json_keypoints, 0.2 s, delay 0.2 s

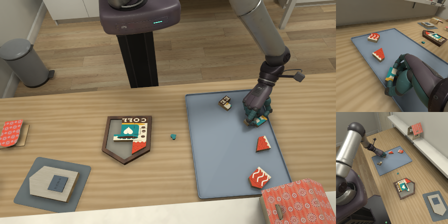R 484 397 15, 39 16 -91, 39 -92 0, 26, tips 16 18 107, 16 75 108, 6 44 74, -10 40 66, -21 39 60. Base. Camera 856 9 750, -55 7 -83, 19 98 -4
{"arm": {"points": [437.2, 377.3, 124.0, 474.6, 418.2, 15.2, 492.6, 375.8, 15.1], "thumb": [16.3, 18.2, 106.7], "index": [16.4, 75.0, 108.1], "middle": [6.3, 43.6, 73.8], "ring": [-9.6, 40.2, 66.4], "little": [-21.3, 39.0, 59.8]}, "base": [0.0, 0.0, 0.000]}

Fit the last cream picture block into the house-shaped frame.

{"arm": {"points": [437.4, 377.4, 124.1, 477.7, 411.4, 15.2, 489.8, 382.8, 15.2], "thumb": [16.6, 25.2, 105.0], "index": [17.5, 66.9, 105.1], "middle": [6.3, 43.6, 70.8], "ring": [-9.5, 40.2, 63.2], "little": [-20.3, 39.0, 56.8]}, "base": [-0.2, 0.1, 0.000]}
